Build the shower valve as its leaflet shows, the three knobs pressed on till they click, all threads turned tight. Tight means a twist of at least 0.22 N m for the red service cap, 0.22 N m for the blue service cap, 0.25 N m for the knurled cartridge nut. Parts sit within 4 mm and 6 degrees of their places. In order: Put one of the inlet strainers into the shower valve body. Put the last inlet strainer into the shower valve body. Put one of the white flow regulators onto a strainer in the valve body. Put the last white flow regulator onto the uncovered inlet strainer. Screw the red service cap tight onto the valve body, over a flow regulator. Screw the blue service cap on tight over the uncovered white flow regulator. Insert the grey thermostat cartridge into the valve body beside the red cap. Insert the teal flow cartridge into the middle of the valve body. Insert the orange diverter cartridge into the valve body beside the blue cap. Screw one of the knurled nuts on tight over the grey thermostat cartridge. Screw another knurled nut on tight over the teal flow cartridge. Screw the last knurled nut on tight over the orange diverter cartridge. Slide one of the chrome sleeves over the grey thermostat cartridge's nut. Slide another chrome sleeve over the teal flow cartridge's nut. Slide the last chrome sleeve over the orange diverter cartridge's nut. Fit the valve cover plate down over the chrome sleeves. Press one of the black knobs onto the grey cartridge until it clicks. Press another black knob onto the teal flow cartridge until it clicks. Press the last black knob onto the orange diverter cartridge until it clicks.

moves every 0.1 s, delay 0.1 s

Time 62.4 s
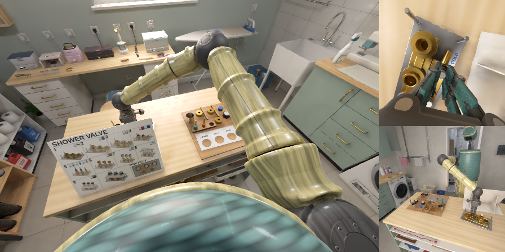C550 R416671383500600500521500402013e519551375 E484550

hold
R500500500500500500516
hold
hold
hold
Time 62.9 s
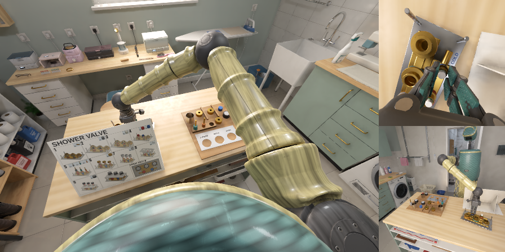C550 R416672383500600500521500402030e519551375 E484550

hold
hold
R500490500
R501478500e508486499
R508465500e517480500
R517460499500500500521
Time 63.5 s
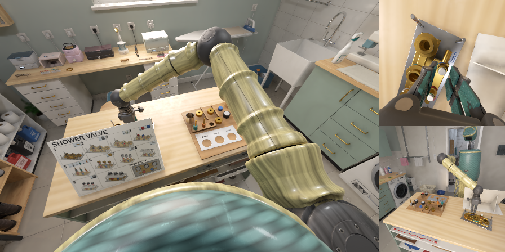C550 R417665383500600500521500402029e521548375 E484550

R531461500
R545468501e546473500
R557479501e556480501
R564489501e560485500
R567496501e561489498
